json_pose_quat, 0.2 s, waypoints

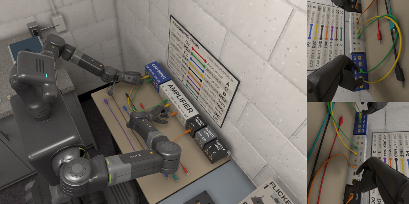R 505 18 76, 62 -41 -67, 61 79 8, 7, tips 15 31 124, 15 63 125, 7 43 73, -10 40 66, -21 39 59. L 504 333 74, 59 38 -71, -62 78 -10, 10, tips 15 -29 124, 15 -65 125, 7 -43 74, -10 -41 65, -21 -39 60. Base. Camera 80 -592 1209, 30 52 -80, 87 -49 0
{"right": {"position": [0.505, 0.018, 0.076], "rotation": [0.392, 0.309, 0.861, -0.095], "gripper": 0.007, "thumb": [0.015, 0.031, 0.124], "index": [0.015, 0.063, 0.125], "middle": [0.007, 0.043, 0.073], "ring": [-0.010, 0.040, 0.066], "little": [-0.021, 0.039, 0.059]}, "left": {"position": [0.504, 0.333, 0.074], "rotation": [0.374, -0.324, 0.865, 0.081], "gripper": 0.010, "thumb": [0.015, -0.029, 0.124], "index": [0.015, -0.065, 0.125], "middle": [0.007, -0.043, 0.074], "ring": [-0.010, -0.041, 0.065], "little": [-0.021, -0.039, 0.060]}, "base": [0.000, 0.000, 0.000]}

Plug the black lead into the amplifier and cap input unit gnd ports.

{"right": {"position": [0.482, -0.024, 0.075], "rotation": [0.378, 0.387, 0.831, -0.130], "middle": [0.007, 0.044, 0.074]}, "left": {"position": [0.482, 0.331, 0.074], "rotation": [0.367, -0.395, 0.834, 0.115], "thumb": [0.015, -0.029, 0.125], "index": [0.015, -0.064, 0.125], "middle": [0.006, -0.043, 0.074], "ring": [-0.010, -0.040, 0.066]}}
